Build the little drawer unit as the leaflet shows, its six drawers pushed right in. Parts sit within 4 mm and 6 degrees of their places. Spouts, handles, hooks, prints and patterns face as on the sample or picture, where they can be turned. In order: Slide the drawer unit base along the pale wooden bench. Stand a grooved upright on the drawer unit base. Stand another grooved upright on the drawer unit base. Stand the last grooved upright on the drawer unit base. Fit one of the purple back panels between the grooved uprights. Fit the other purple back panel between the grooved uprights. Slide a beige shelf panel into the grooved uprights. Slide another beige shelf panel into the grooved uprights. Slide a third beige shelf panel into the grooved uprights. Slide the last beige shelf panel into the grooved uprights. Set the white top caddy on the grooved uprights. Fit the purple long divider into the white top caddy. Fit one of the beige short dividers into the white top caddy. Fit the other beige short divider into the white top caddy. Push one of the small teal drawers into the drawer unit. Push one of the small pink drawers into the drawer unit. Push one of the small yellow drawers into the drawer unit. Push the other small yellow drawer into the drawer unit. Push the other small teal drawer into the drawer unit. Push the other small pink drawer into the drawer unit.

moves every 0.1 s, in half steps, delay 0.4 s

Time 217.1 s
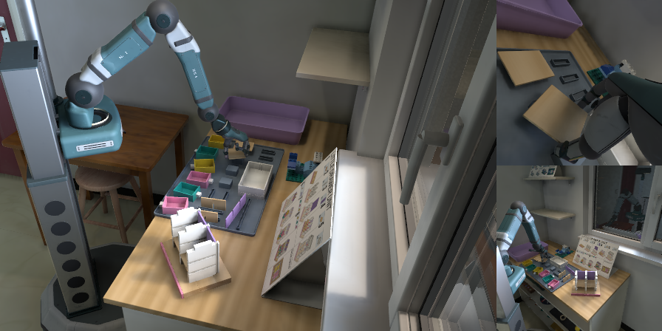C534 R495720590500600502598500520041t515507624i515584625m506544564e436588573

R457464375501532502500
R457464375501534502500
R456464373500534500500
R455464371500536500500
R454464372500536500500
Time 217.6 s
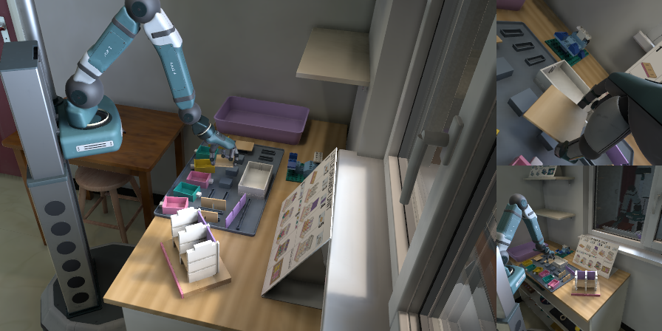C534 R484710560501600503600499494042t515507624i515584625m506545563e426576558

R453464370498536501500
R453462370500538500500
R453464370500538500500
R453468370500536500500
R452474368498536501500
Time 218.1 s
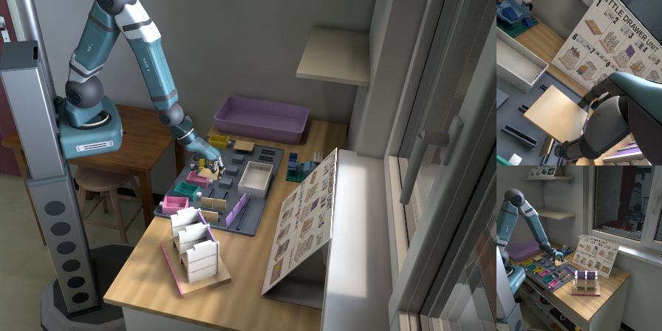C534 R473701528503600504593499462042t515507624i515584625m506545563e412568546

R451482366500536500500
R449490365500534500500
R449496365500534500500
R450500374500530500500
R454504385498526501500
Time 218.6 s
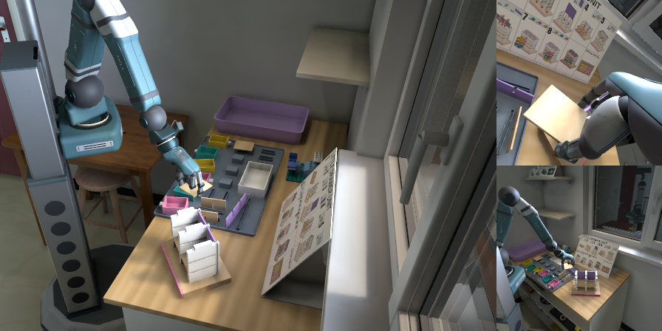C534 R461692496504600503575499434042t515507624i515584625m506545563e400565539

R461506406498520501500
R470508428497516499500
R472522433497514499500
R470546428500514500500
R474570426500514500500
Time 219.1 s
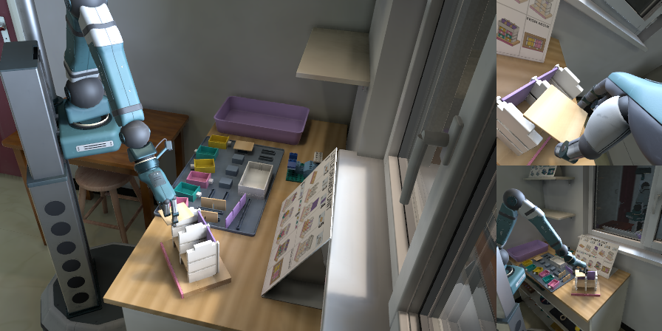C534 R450692465505600503554500416042t515507624i515584625m506545563e398567527

R486584439500510500500
R503572464
R518540491497498499500
R521512504497496499500
hold
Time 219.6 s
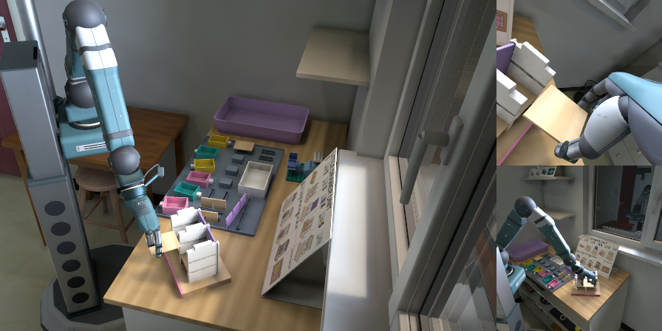C534 R444703447506600503543500410042t515507624i515584625m506545563e400575513

R503500503500498500500
hold
hold
R503498501
R504496500503500501500
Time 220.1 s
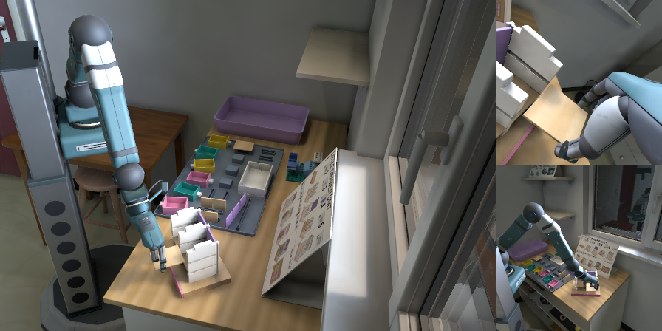C534 R447711445507600502544499410042t515507624i515584625m506545563e404583506

R507498501
R508500503
R508500503502500499500
R508500503
R505500502
R503500503
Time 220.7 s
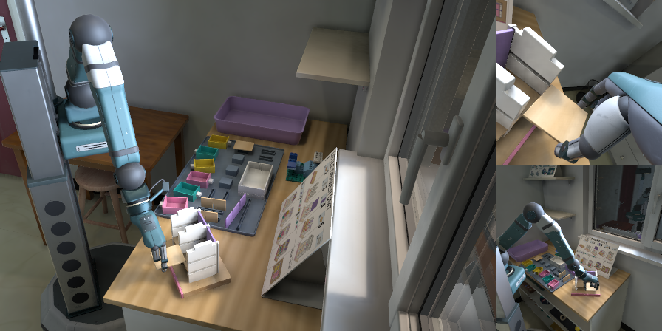C534 R448711445506600503544500410042t515507624i515584625m506545563e405583506

hold
hold
hold
R508500503499500498500
R516502507
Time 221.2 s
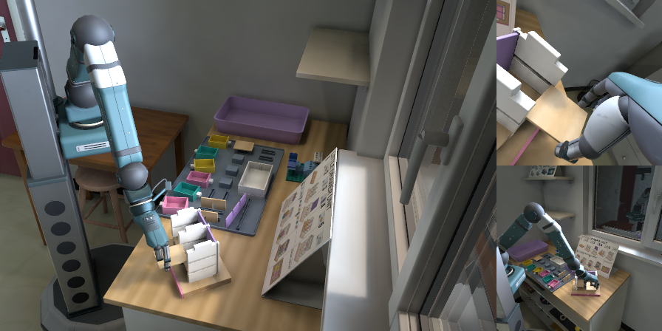C534 R449711446506600504544501410042t515507624i515584625m506545563e405583507

R524502512500500496500
R530500514502500495500
R530500514
R522500512501500497500
R514500507501500497500
hold
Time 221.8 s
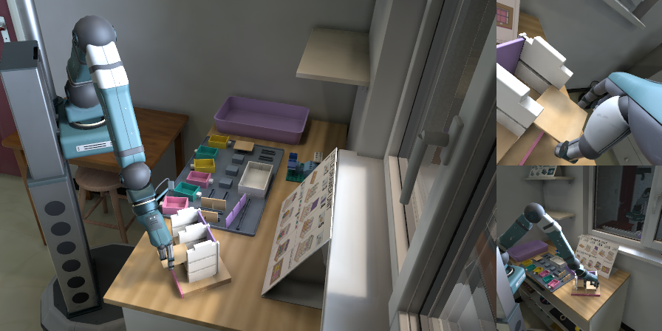C534 R452711447508600504545500411042t515507624i515584625m506545563e407583507

hold
hold
Rt500507500i500494500
Rt500499500i500499500
Rt500498500i500502500
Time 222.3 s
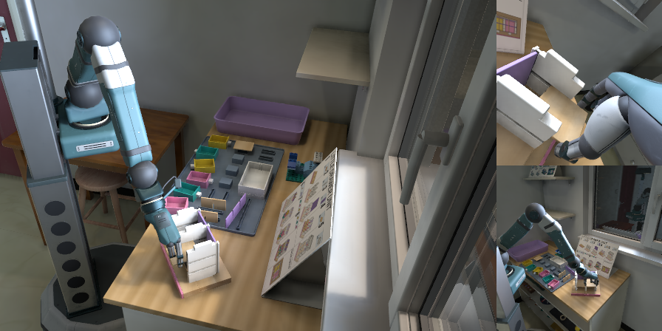C534 R457711450511599505545500411042t515507624i515584625m506545563e409584508

Rt500496500i500504500
Rt500495500i500508500m500499503
Rm500499506
Rt500499500i500503500m500500506
Rm500500506
Rm500500505
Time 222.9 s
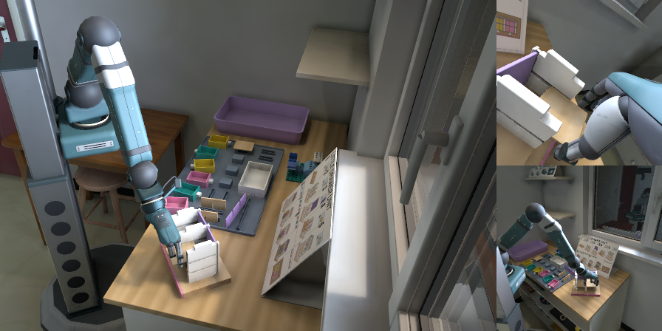C534 R457711450511599505545500411047t515504624i515587625m506545563e409584508

Rm500499504
R495500498500502500500
R482500492500504500500
R468500491500506500500m500500501
R459500500499504503500
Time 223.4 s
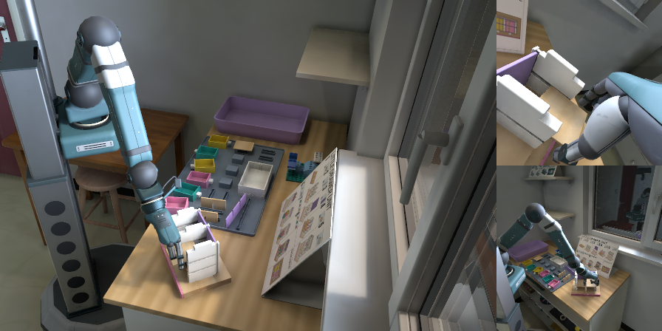C534 R457711450511599505545500411051t515502625i515592625m506544572e409584508

R457500518497500503500
R464500539498494505500
R481500547500492504500
R502502540500494500500
R520502528501498497500
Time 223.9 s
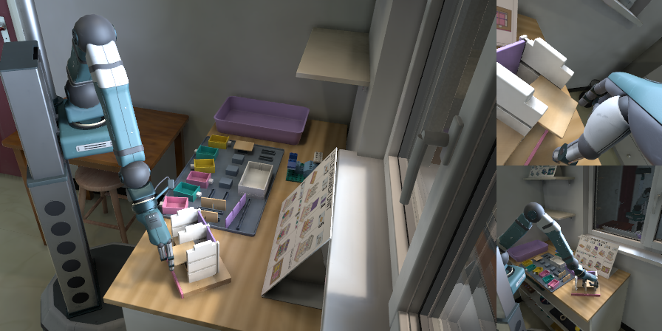C534 R450711449510599505542500409051t515502625i515592625m506543574e406583507

R530500520504500494500
R531500517
R528500515502500495500
R522500511
R516500507
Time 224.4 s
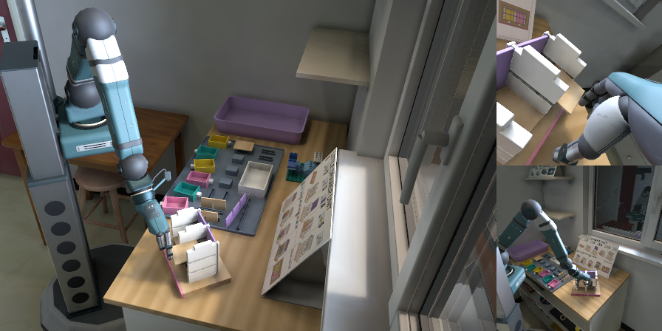C534 R449711459509599505546500411051t515502625i515592625m506543574e406580511

R509500505500498500500
hold
hold
hold
R486496493500504500500
